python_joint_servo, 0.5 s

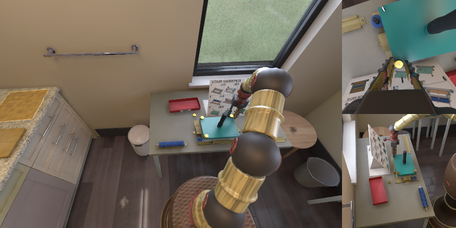R joints 41 34 30 71 0 44 163, 539 -437 98, 0 0 -100, 41 91 0, 32. Torso joints 267. Base. Camera 50 166 951, 58 -16 -80, -27 -96 0
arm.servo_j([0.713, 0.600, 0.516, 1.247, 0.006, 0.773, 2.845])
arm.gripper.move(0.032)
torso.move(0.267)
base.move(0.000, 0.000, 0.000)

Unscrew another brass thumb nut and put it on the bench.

arm.servo_j([0.712, 0.600, 0.516, 1.247, 0.006, 0.773, 2.890])
arm.gripper.move(0.018)
